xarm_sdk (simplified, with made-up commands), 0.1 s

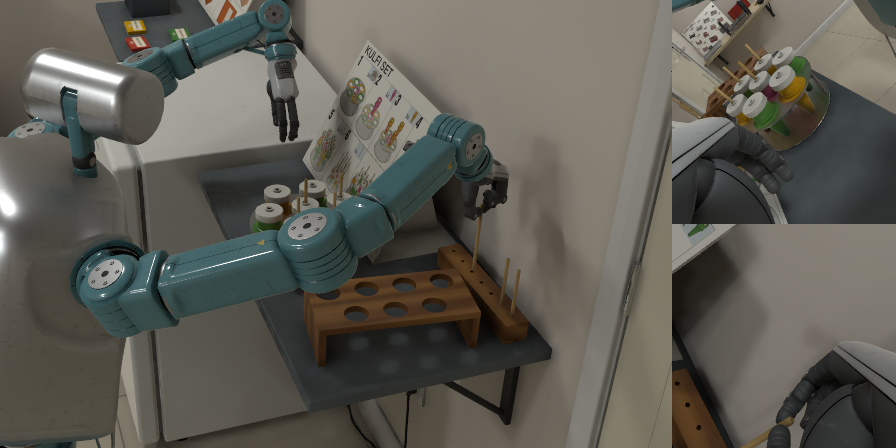R 743 -292 191, 6 1 -100, 96 27 6, 0, tips 18 36 106, 19 54 108, 7 43 70. L 630 246 133, 0 0 -100, 18 98 0, 54, tips 15 -12 124, 22 -81 125, 4 -81 125. Base. Camera -169 -1404 1055, 42 74 -53, 88 -48 3
right.set_servo_cartesian([743.1, -291.8, 191.2, 176.4, 0.1, 105.8])
right.set_gripper_position(0)
right.move_thumb(17.8, 36.1, 106.3)
right.move_index(18.8, 53.7, 108.3)
right.move_middle(6.5, 43.5, 69.5)
left.set_servo_cartesian([629.8, 245.9, 132.8, -179.8, -0.2, 169.9])
left.set_gripper_position(481)
left.move_thumb(14.8, -11.9, 124.3)
left.move_index(21.6, -81.1, 125.3)
left.move_middle(3.5, -81.4, 125.4)
base.move(0.0, 0.0, 0.0)

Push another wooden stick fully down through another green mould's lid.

right.set_servo_cartesian([708.3, -256.1, 214.3, 176.5, 0.0, 105.9])
right.move_thumb(17.4, 38.1, 104.9)
right.move_index(19.0, 52.0, 107.1)
right.move_middle(6.4, 43.4, 70.2)
left.set_servo_cartesian([629.6, 245.9, 133.0, -179.8, -0.2, 169.9])
left.set_gripper_position(482)
left.move_thumb(14.8, -11.4, 124.3)
left.move_index(21.6, -81.3, 125.3)
left.move_middle(3.6, -81.6, 125.5)
base.move(0.1, 0.0, 0.0)
